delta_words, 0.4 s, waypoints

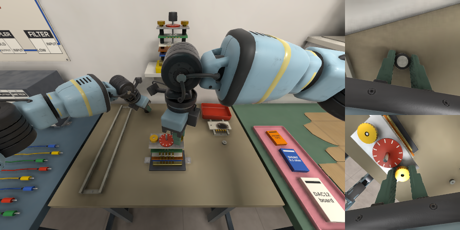R 20 297 226, 2 100 0, 40 -1 92, 23. L -137 420 504, 25 87 43, 87 -1 -49, 26. Base. Head 0 43. Camera 442, 0 68 73, 100 0 0

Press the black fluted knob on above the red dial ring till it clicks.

R away 1 tipaway 1 cw 51 close 3 L down 1 close 26 E500500
